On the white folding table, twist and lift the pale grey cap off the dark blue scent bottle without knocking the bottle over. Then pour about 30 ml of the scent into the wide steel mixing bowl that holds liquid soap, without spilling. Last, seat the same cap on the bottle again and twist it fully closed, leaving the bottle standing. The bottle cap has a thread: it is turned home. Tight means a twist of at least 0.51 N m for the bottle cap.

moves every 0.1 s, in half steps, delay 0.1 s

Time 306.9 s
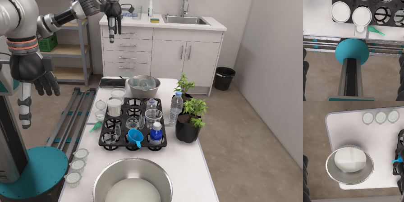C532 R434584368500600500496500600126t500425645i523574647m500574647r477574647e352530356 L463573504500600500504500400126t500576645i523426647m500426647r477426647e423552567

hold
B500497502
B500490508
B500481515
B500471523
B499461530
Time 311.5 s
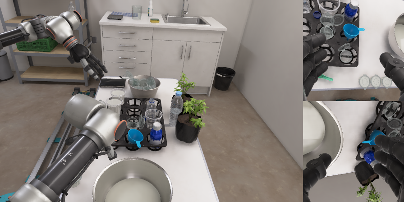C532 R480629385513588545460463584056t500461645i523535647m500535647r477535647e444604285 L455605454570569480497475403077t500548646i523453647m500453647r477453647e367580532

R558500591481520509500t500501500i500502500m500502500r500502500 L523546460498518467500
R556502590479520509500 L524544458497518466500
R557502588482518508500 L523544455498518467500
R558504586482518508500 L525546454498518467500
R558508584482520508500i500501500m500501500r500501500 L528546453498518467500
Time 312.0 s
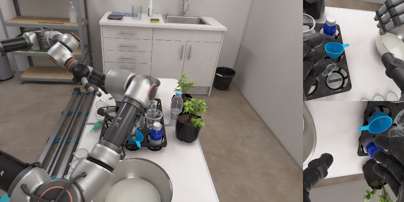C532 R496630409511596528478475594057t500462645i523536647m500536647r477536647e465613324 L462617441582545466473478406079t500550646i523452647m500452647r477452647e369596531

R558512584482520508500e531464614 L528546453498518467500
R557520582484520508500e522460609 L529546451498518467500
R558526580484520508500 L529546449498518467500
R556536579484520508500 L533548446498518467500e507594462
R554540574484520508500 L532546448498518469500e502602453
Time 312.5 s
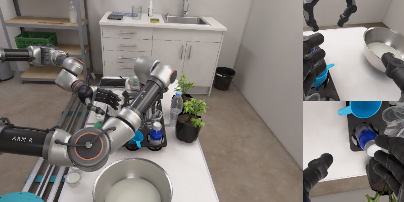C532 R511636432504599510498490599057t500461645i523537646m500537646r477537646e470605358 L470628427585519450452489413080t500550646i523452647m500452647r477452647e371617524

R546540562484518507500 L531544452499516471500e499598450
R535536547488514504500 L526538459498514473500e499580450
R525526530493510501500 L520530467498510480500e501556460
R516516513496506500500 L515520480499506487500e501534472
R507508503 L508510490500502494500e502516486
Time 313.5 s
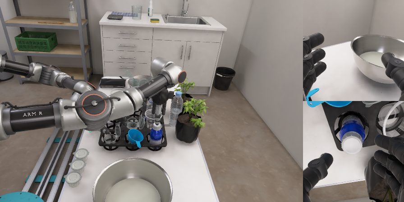C532 R520644444500600499510501600057t500462645i523536646m500536646r477536646e466597382 L476637416580500440440500420080t500550646i523452647m500452647r477452647e372635512

R497524501491500501500t500505500
R496534500488500502500t500504499i500498500m500498500r500498500
R498538499t500513497i500494499m500494499r500494499
R500536500t500503500i500498500m500498500r500498500
R501528498498500499500t500509498i500494499m500494499r500494499
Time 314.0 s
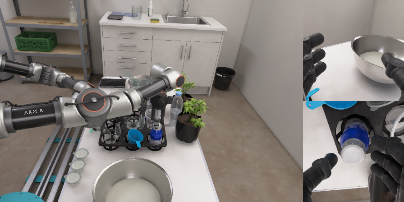C532 R519653444499600493510507599040t500472644i523530646m500530646r477530646e464599386 L476637416580500440440500420080t500550646i523452647m500452647r477452647e372635512

R500518500t500495501i500501500m500501500r500501500
R500510500
Ri500503501m500503501r500503501
R500500500
Rt500502500i500498500m500498500r500498500
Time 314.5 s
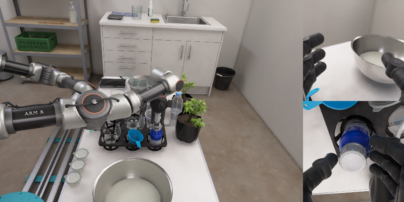C532 R519656444499600492510508599045t500468645i523531647m500531647r477531647e464600387 L476637416580500440440500420080t500550646i523452647m500452647r477452647e372635512

Rt500509500i500491500m500491500r500491500
Rt500511500i500488500m500488500r500488500
Rt500511500i500488500m500488500r500488500
Rt500502500i500488500m500499500r500488500
Rt500506498i500498499m500495498r500498499
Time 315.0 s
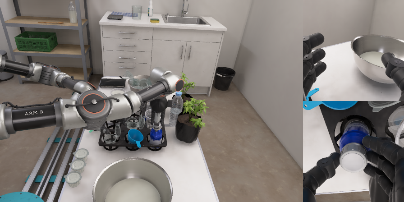C532 R519655444499600492510508599032t500474645i523518647m500525648r477518647e464600387 L476637416580500440440500420080t500550646i523452647m500452647r477452647e372635512

Rt500520493i500494497m500487496r500494497
Rt500532485i500489494m500480493r500489494
Rt500534483i500487494m500477492r500487494
Rt500532483i500488495m500470489r500486494
Rt500530484i500492497m500468488r500485494
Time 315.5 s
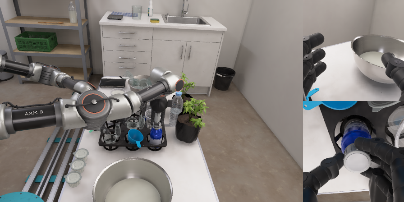C532 R519656444499600492510508599029t500481643i523510643m500528647r477514644e464600387 L476637416580500440440500420080t500550646i523452647m500452647r477452647e372635512

Ri500493498
hold
R500498500
R501488498500500500500
R499472497503500499500
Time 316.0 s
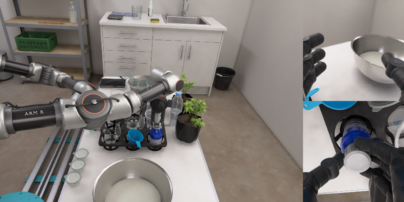C532 R519655444499600493510508599029t500481643i523510643m500528647r477514644e464600386 L476637416580500440440500420080t500550646i523452647m500452647r477452647e372635512

R499446497504500500500
R500424496504500500500
R496406490506500500500
R489400480506500500500
R475408460504500500500
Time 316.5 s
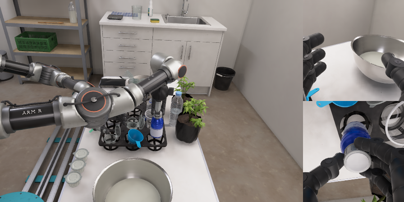C532 R518634441500600498510502600029t500481643i523510644m500528647r477513644e467593379 L476637416580500440440500420080t500550646i523452647m500452647r477452647e372635513

R463420442504500500500
R453442425e523494397
R445462417e517486386
R441474413e508480385 Le501496498
R439478412e499474387
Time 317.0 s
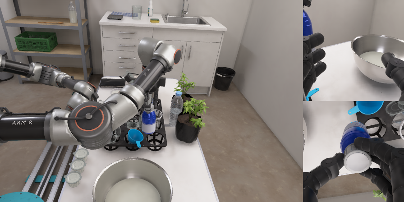C532 R505619421502600500510500600029t500481643i523510644m500528647r477513644e472590350 L476637416580500440440500420080t500550646i523452647m500452647r477452647e372634512

R444482416500498504500e493468396
R452484428t500529485m500467488r500488495e487462406
R464488446e487466436
R477494467e489474459
R489496485
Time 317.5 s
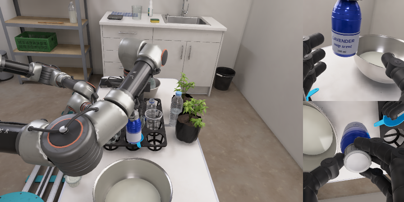C532 R493615404501600500509500600029t500481643i523510644m500528647r477513644e469581329 L476637416580500440440500420080t500550646i523452647m500452647r477452647e372635513

hold
hold
hold
L509498495t500498500i500502500m500502500r500502500
L518498488t500495500i500504500m500504500r500504500
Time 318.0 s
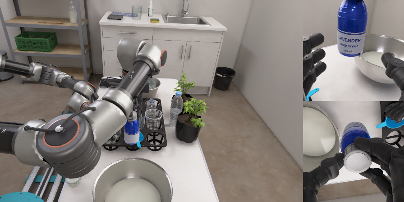C532 R493615404500600500509500600029t500481643i523510644m500528647r477513644e468581328 L477637416580500440440500420079t500550646i523452647m500452647r477452647e373634512

L532496481e525498471
L546494473i500505500m500505500r500505500e534494460
L551492471e538486455
L546492471
L537494478t500498500
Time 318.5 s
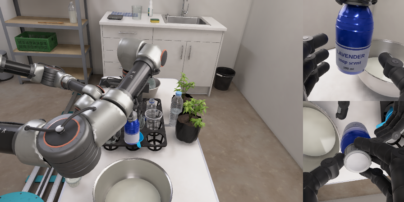C532 R493615404500600500509500600029t500481643i523510644m500528647r477513644e468581328 L488635409580500440440500420069t500545646i523458647m500458647r477458647e382631502

R500500500 L523498486
L511498494
Lt500496500i500503500m500503500r500503500
Rt500528486m500466487 Lt500499500i500501500m500501500r500501500
Lt500494499i500503500m500503500r500503500
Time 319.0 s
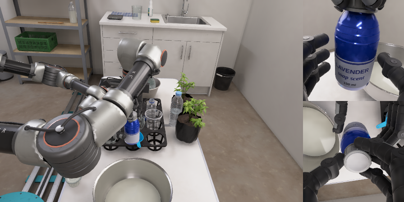C532 R493615404500600500509500600029t500481643i523510644m500528647r477513644e468581328 L491635407580500440440500420065t500542646i523460647m500460647r477460647e384629499

Lt500498500
Lt500495500i500505500m500505500r500505500
Lt500495500i500505500m500505500r500505500
Li500505500m500505500r500505500
Lt500495500i500505500m500505500r500505500
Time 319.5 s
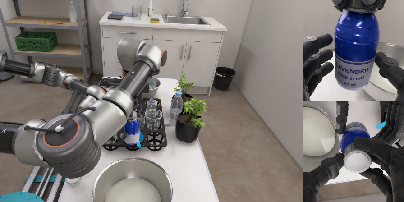C532 R493615404500600500509500600029t500481643i523510644m500528647r477513644e468581328 L491635407580500440440500420055t500537645i523465647m500465647r477465647e384629499

Lt500500499i500505500m500505500r500505500
Li500506500m500506500r500506500
Li500506500m500501500r500500499
Lt500498500i500501500m500501500r500501500
Lt500482497i500507498m500507498r500508498
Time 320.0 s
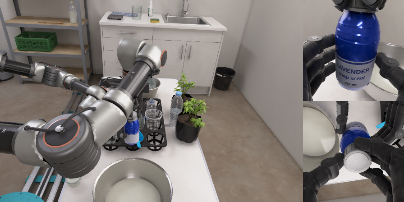C532 R493615404500600500509500600029t500481643i523510643m500528647r477513644e468581328 L491635407580500440440500420053t500539645i523470647m500468647r477468647e384629499

Lt500469491i500514496m500515496r500516496
Lt500462485i500520494m500520494r500521494
Lt500463486
Lt500463486i500521494m500521494r500522494
hold
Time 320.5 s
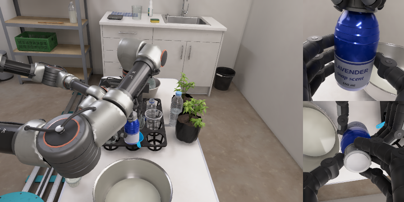C532 R493615404500600500509500600029t500481643i523510644m500528647r477513644e468581328 L491635407580500440440500420048t500535644i523470647m500469646r477469646e384629499

hold
R500500500500484500500e499494497
R500500500500468500500e497484497
R501498498500460500500
R501498498500458500500
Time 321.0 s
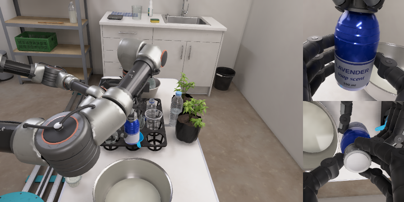C532 R493615404500600500491500600030t500481643i523511644m500528647r477512644e468579327 L492635407581500441441500419048t500536645i523471646m500470646r477470646e384630499

R502500501500454500500i500491496m500465485r500490496
R501500503500452500500 Li500518495m500519495r500519495
R499500502500448500500
R499498502500446500500
R498498504499440502500r500493498 Li500516497m500517497r500518496
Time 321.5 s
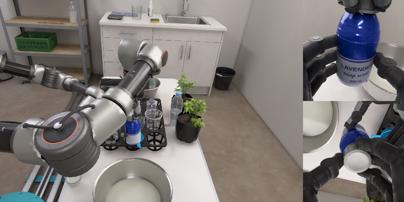C532 R494615404500600500450500587029t500481643i523513644m500528647r477509643e468579328 L491635407581500442442500419045t500535645i523473645m500472645r477472646e383632499

R498500504499436502500i500487495r500496499
R498500504500434500500
R499500502502436501500r500502501
R497498503501458503500t500528487i500489495r500499499 Lt500471489i500518496m500517496r500516496
Lt500478492i500516497
